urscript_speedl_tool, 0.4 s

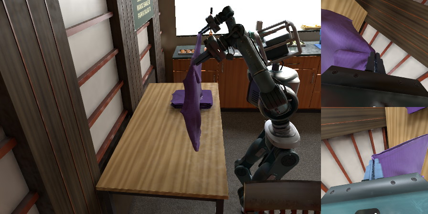R 239 353 1692, -81 57 13, 57 82 -8, 4. L 140 354 1096, -81 58 13, -59 -77 -25, 4. Base. Camera 1811, -3 46 89, 100 7 0

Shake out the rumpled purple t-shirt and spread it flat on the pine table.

speedl(in_tool([0.000, 0.000, 0.000, 0.00, 0.00, 0.00]), a=5) # right
rq_move(246) # right
speedl(in_tool([0.000, 0.000, 0.000, 0.00, 0.00, 0.00]), a=5) # left
rq_move(255) # left
set_base([0.000, 0.001, 0.000])
